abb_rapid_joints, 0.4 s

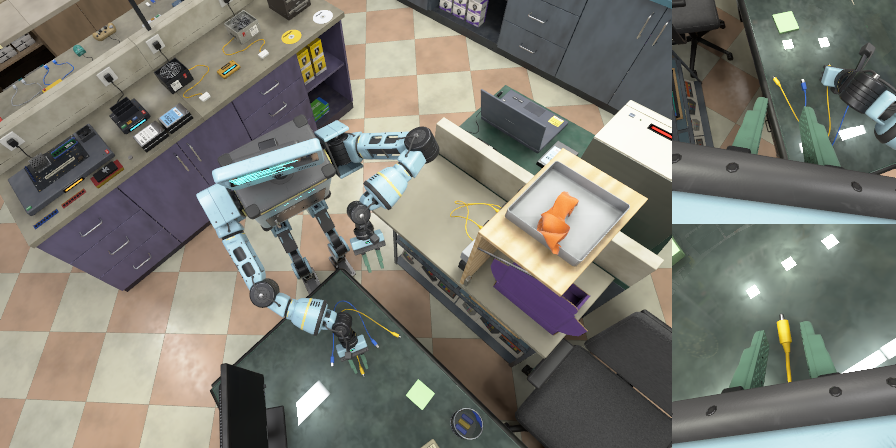R joints 85 7 -80 52 24 -57 70, 716 -88 24, 66 -9 -75, -14 -99 0, 34. L joints 144 41 -111 130 64 -66 85, 500 128 325, 67 -14 -73, -21 -98 0, 34. Torso joints 438. Base. Camera 984 -69 1677, -46 10 -88, 47 87 -14
T_ROB_R: MoveAbsJ [84.8,6.7,-80.3,51.6,24.3,-56.5,69.8], vmax, fine, tool0;
T_ROB_R: g_MoveTo 34.0;
T_ROB_L: MoveAbsJ [144.1,41.2,-111.2,129.6,63.9,-66.3,84.9], vmax, fine, tool0;
T_ROB_L: g_MoveTo 34.3;
Set_torso [437.8];
Set_base [0.0,0.0,0.0];

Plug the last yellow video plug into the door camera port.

T_ROB_R: MoveAbsJ [84.3,6.1,-80.4,50.3,23.7,-55.5,70.0], vmax, fine, tool0;
Set_base [-0.1,0.1,0.0];
